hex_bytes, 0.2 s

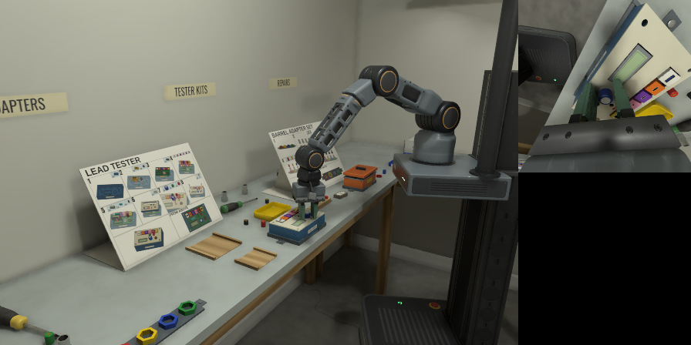R 155 477 1162, 0 100 0, -99 0 -16, 28. Base. Camera 540, 0 28 96, 100 1 0

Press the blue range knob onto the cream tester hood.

800800800800800800A02800800800
